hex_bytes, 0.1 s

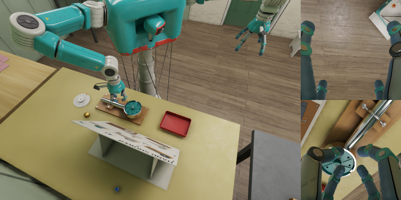R -178 663 503, 0 100 0, 51 0 86, 33, tips 0 -23 123, 23 0 123, 0 23 123, -23 0 123. L 463 467 663, 0 100 0, -90 0 -44, 126, tips 0 73 123, 73 0 123, 0 -73 123, -73 0 123. Base. Camera 792, -2 81 59, 100 2 0

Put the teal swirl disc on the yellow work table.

70584382A800800800BCC800800800800800800800800800800800800800800800800800800000800800800800800800800800800800800800800800800
